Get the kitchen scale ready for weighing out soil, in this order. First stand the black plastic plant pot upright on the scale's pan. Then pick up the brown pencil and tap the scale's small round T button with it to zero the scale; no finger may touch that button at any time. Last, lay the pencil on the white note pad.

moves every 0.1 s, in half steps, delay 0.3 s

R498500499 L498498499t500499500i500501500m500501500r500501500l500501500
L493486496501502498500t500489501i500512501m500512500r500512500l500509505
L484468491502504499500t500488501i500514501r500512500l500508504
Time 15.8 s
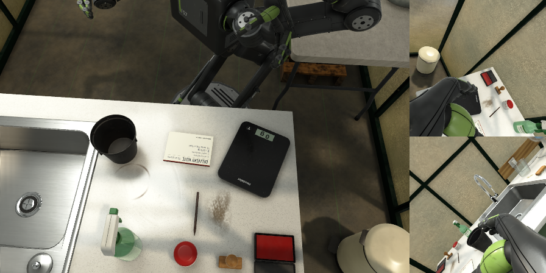C563 R428652441565514426425501434096t515488623i521606624m504606625r487607622l472604602e397714524 L536640383438538431422462549096t515512623i521394624m504394625r487393622l472396602e610647423

L464454481506510495500t500486501i500513500m500512500r500512500
L439452465507516490500t500487500i500512500m500512500r500512500l501511503
L420462453508520486500t500488500i500512500m500512500r500512500l500513502
L409476448510524486500t500488500i500512500m500512500r500512500l500512501
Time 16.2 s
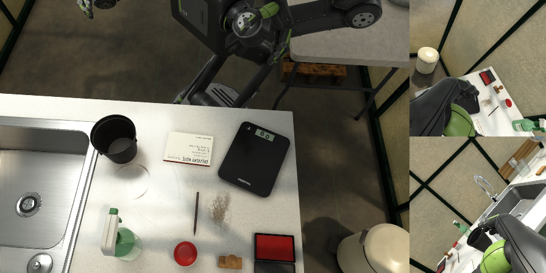C563 R428652441565514426425501434096t515488623i521606624m504606625r487607622l472604602e397714524 L532635381436540435423462551077t515499624i521409625m504406625r487406622l472406607e608641423

L407492447510526486500t500490500i500505500m500511500r500511500
L407504447511526484500t500497500i500505500m500505500r500505500l500501499
L409514448509524484500t500498500m500504500r500504500l500502499e438464436
L409522448509524484500t500501500i500501500m500501500e434472433
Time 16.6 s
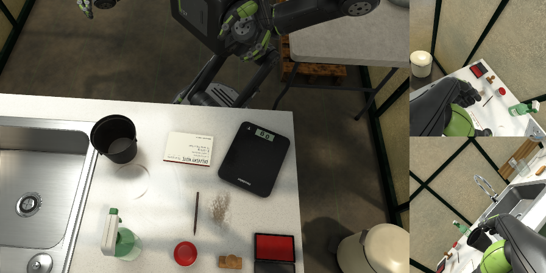C563 R428652441565514426425501434096t515488623i521606624m504606625r487607622l472604602e397714524 L516629372432551447428465560050t515486625i521422625m504420625r488420622l473420610e600629418

L411530449509524484500t500490498i500504499m500504499e435474445
L412534451506524485500t500499500i500501500m500501500e434482443
L416540454506522485500t500492499i500505500m500503500e433492438
L417546455506522485500t500502501i500499501m500499501e432492449
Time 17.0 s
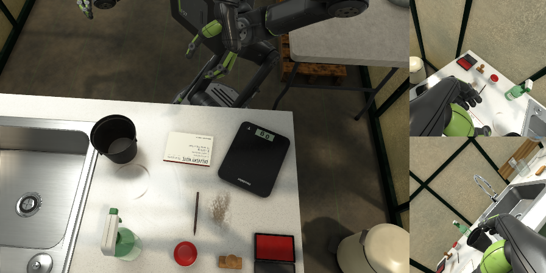C563 R428652441565514426425501434096t515488623i521606624m504606625r487607622l472604602e397714524 L497634362431563464435469569043t515483624i521425625m504425625r488425622l473423609e586620406

L419550457506520485500i500498500m500499500e430498448
L422554460504520487500e430506446
L426560461504518487500t500502500e431510450
L430564462504518487500e431518450
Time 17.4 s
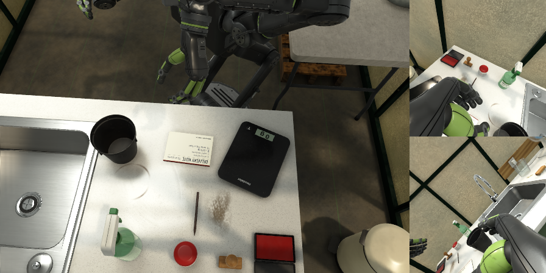C563 R428652441565514426425501434096t515488623i521606624m504606625r487607622l472604602e397714524 L476645351436574480444473578037t515479624i521427626m504426626r488425622l473423609e567617391

L435570466503516488500e434522455
L440576470501514490500e438530457
L447580474500512492500e445534459
L456582479502510492500e452534465
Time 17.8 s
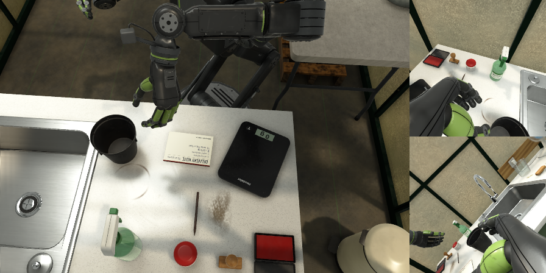C563 R428652441565514426425501434096t515488623i521606624m504606625r487607622l472604602e397714524 L461659343442581491452475584040t515481624i521426625m504426625r488425622l473423609e552620381

L469572487502506494500e463536468
L479558494e476532474
L490536497
hold
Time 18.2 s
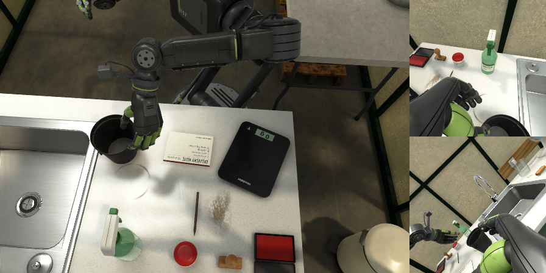C563 R428652441565514426425501434096t515488623i521606624m504606625r487607622l472604602e397714523 L451677338447585496457477587040t515481624i521426625m504426625r488425622l473423609e542628373

hold
hold
hold
hold
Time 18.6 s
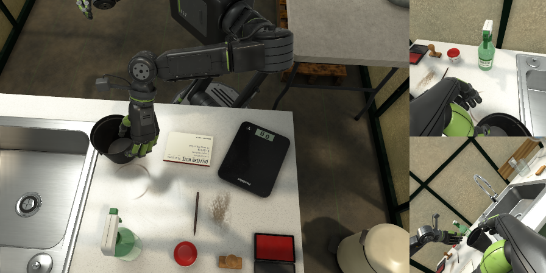C563 R428652441565514426425501434096t515488623i521606624m504606625r487607622l472604602e397714524 L450682337447585496457477587040t515481624i521426625m504426625r488425622l473423609e540630371

hold
L503496503
hold
L501496502
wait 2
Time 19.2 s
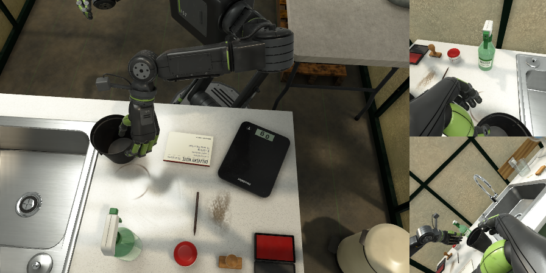C563 R428652441565514426425501434096t515488623i521606624m504606625r487607622l472604602e397714524 L450682338447585496457477587040t515481624i521426625m504426625r488425622l473423609e540630371

L498514501t500495500i500505500m500505500r500505500l500506500
L496532501
L490550499t500495500i500505500m500505500r500505500l500506500
L486556498t500496500i500505500m500505500r500505500l500505500
L485550500500502500500t500496500i500504500m500505500r500505500l500505500
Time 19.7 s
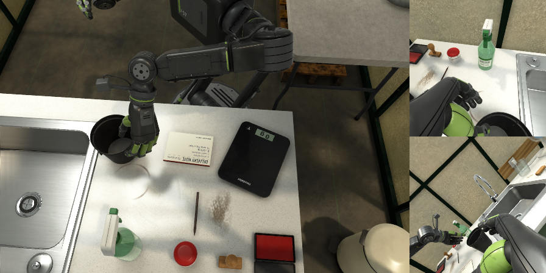C563 R428652441565514426425501434096t515488623i521606624m504606625r487607622l472604602e397714524 L449685337447585496457477587032t515477624i521430625m504430625r488429622l473428609e539631371

L487538500t500496500i500505500m500505500r500505500l500504500
L494518500t500495500i500505500m500505500r500505500l500504500
L500504500t500495500i500505500m500505500r500505500l500504500
Lt500495500i500505500m500505500r500505500l500504500
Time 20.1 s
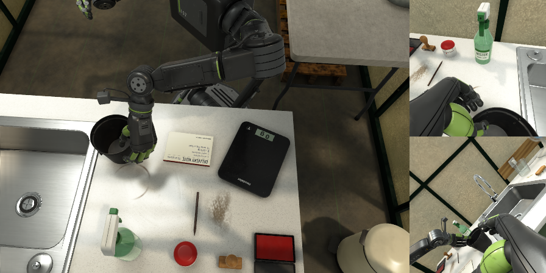C563 R428652441565514426425501434096t515488623i521606624m504606625r487607622l472604602e397714524 L446696337447585496458477588022t515472625i521435625m504436625r488435622l473434609e535633369

Lt500495500i500505500m500505500r500505500l500504500
Lt500495500i500505500m500505500r500505500l500504500
Lt500495500i500505500m500505500r500506500l500504500
Lt500495500i500505500m500505500r500506500l500504500
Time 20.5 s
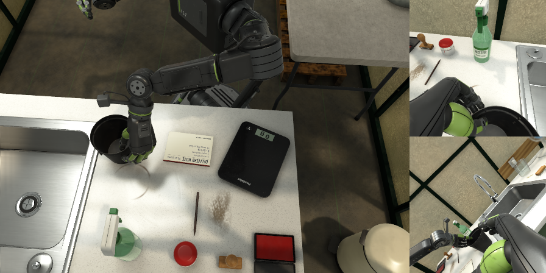C563 R428652441565514426425501434096t515488623i521606624m504606625r487607622l472604602e397714524 L445697337447584496458477588011t515467625i521441625m504441625r488441622l473438609e534634369

Lt500498500i500504500m500502500r500505500l500505500
Lt500494498i500502499m500501499r500504500l500506500
Lt501488495i500504497m500502498
Lt501485494i499505497m500503498
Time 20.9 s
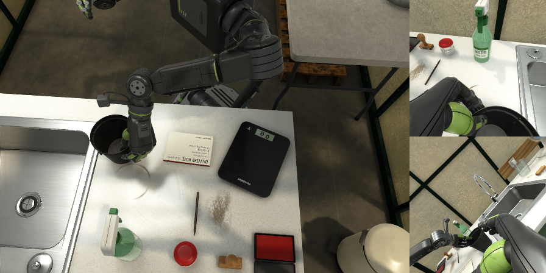C563 R428652441565514426425501434096t515488623i521606624m504606625r487607622l472604602e397714524 L445696337447584496458477588002t515464625i521447626m504447626r487449622l472444609e534634369

Lt500491496i499504498r500501499
Lt500492497
L501494502
L501478502m500503499e504500499
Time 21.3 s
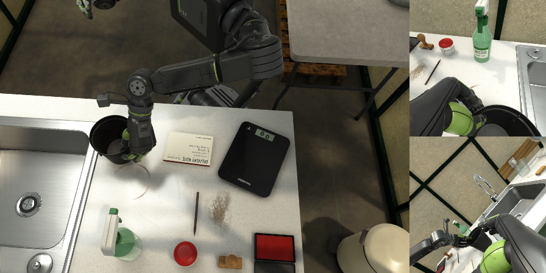C563 R428652441565514426425501434096t515488623i521606624m504606625r487607622l472604602e397714524 L445697337447585496458478588000t515462624i520447625m504446625r487451622l472449609e534634369

L501462502
L502456501
L502458501i500502499r500501500
L501472502t502489497i500503499m501504498
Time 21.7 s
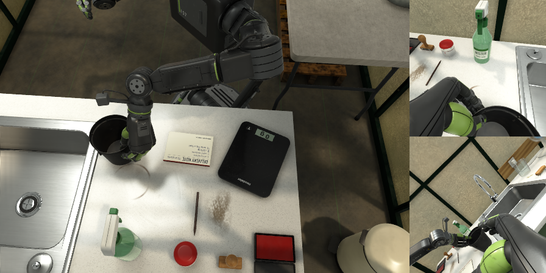C563 R428652441565514426425501434096t515488623i521606624m504606625r487607622l472604602e397714524 L445694337447585496458478588001t515463624i520447624m504445626r487451621l472449609e535633369

Lt502487496i500504499
Lt502486495i500505498m501505497
hold
L504494501499498502500
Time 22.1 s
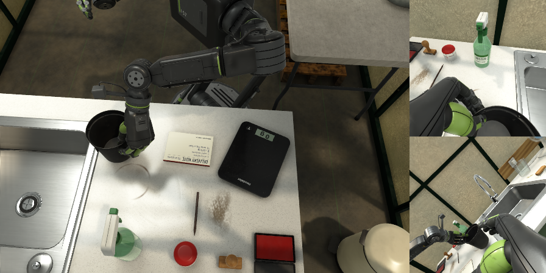C563 R428652441565514426425501434096t515488623i521606624m504606625r487607622l472604602e397714524 L446688337447585496458478588001t515462624i520447625m504445626r487451622l472449609e536631370

L520486502499494502500
L543478504500490500500
L572478505500482500500
L594482505500474500500
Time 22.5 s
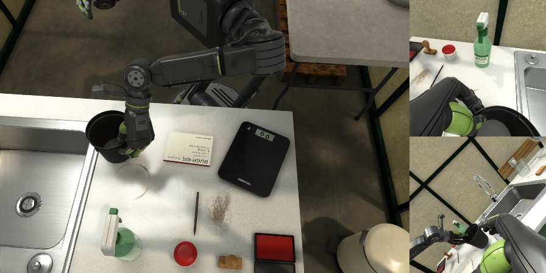C563 R427652441565514426425501434096t515488623i521606624m504606625r487607622l472604602e397714524 L447687337446584495456478587001t515462624i521447624m505445625r487451622l472449609e537631371

L605488504500472500500t501488496r501502499e576512504
L608490503500470500500
L610492503502470501500
L609492505502470501500
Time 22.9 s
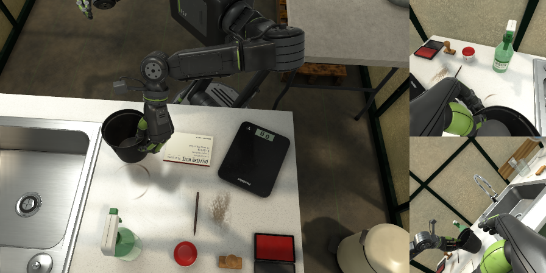C563 R428652441565514426425501434096t515488623i521606624m504606625r487607622l472604602e397714524 L462684337448584487445478580001t515462624i521447624m505445625r487451622l472449609e546630372

L609494505501470498500
L607494505501470498500e571546506
L607494505500470500500e571556506
L610496503500470500500i500504499r500503498e568552516
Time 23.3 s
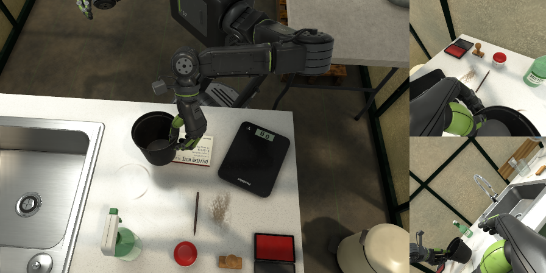C563 R428652441565514426425501434096t515488623i521606624m504606625r487607622l472604602e397714524 L488682337452584475427477564001t515462624i521447624m505445625r488451622l472449609e568637374

L605496504500470500500e563542525
L599496504501472498500e557540525
L586498505501476498500e545548517
L572500503501478498500e533556508
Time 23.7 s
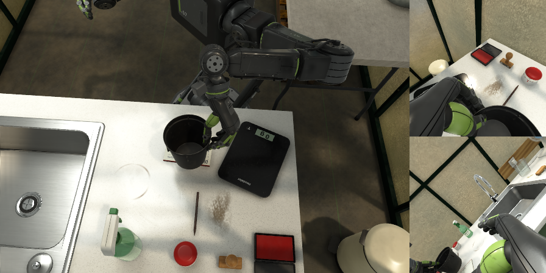C563 R428652441565514426425501434096t515488623i521606624m504606625r487607622l472604602e397714524 L509682337457584467416477549001t516462624i521447625m505445625r487452621l472449609e579645376

L562500504501482498500e529536515
L564500502498480499500e539490543
L582502504498476499500e553444582
L596506506500472500500e550420607
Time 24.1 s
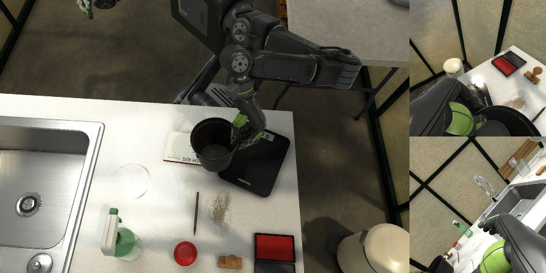C563 R428652441565514426425501434096t515488623i521606624m504606625r487607622l472604602e397714524 L527682337464584460409477534001t516462624i521447625m505445625r487452621l472449609e591658380

L600512507502472501500e536418611
L588518505502476501500e522442588
L562524504500482500500
L533526501500488500500
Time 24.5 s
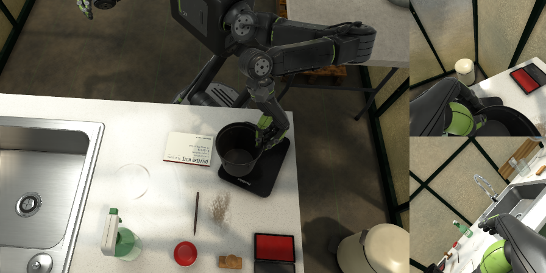C563 R428652441565514426425501434096t515488623i521606624m504606625r487607622l472604602e397714524 L547685338472584453404477516001t516462624i521447625m505445625r487452621l472449609e601644400

L515526500
L504520501
hold
L498500501
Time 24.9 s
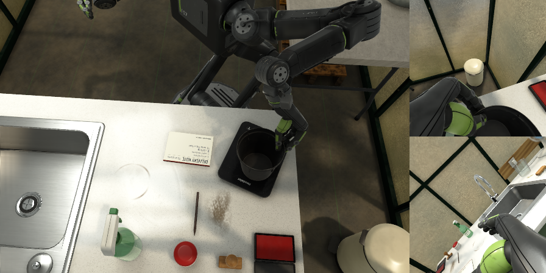C563 R428652441565514426425501434096t515488623i521606624m504606625r487607622l472604602e397714524 L557691338477584451403477507001t516462624i521447625m505445625r487452621l472449609e603641407

L498498501
hold
hold
hold
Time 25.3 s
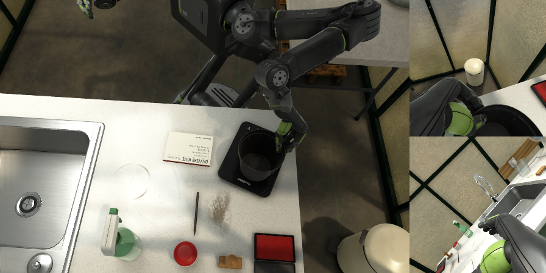C563 R428652441565514426425501434096t515488623i521606624m504606625r487607622l472604602e397714524 L557692338477584451403477507000t516462624i521447625m505446625r487453620l472449609e603641407

hold
L496498501
hold
hold
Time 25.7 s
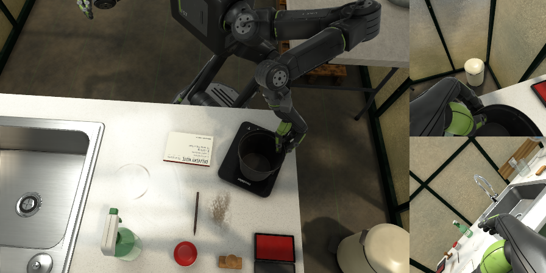C563 R428652441565514426425501434096t515488623i521606624m504606625r487607622l472604602e397714524 L557692338477584451403477507000t516462624i521447625m505446625r487453620l472449609e603641407

hold
L499500502t500492497i500503498m500503499
Lt500498500i500501500m500501500r501500500
L499500502t500502500i500499500m500498500r500498500l500498500
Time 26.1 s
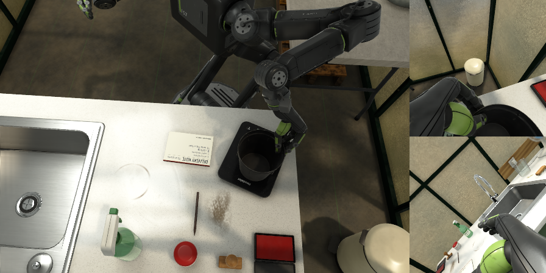C563 R428652441565514426425501434096t515488623i521606624m504606625r487607622l472604602e397714524 L556692338477584451403477507000t516462624i521447625m505446625r487453620l472449609e603641407

L498500501t500503500i500497500m500496500r499496500l500496500
Lt499506499i500492500m500492500r499490500l500492500
L499496502t499517499i500481500m500483500r500481501l499482501
L500482506t499514500i500485500r500485501
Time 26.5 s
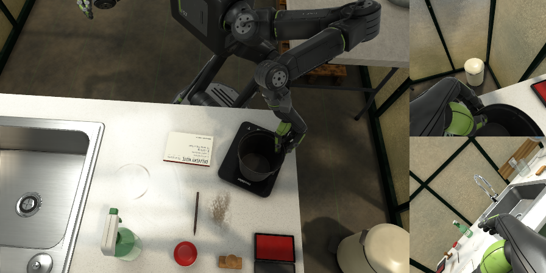C563 R428652441565514426425501434096t515488623i521606624m504606625r487607622l472604602e397714524 L556693338477584451403477507003t516464625i521446625m505445625r488452620l472448609e603641407

L503466511i500491500r501489501l500490500
L503452518r500492501l501493499
L504444522499500498500
L503450520r500496500
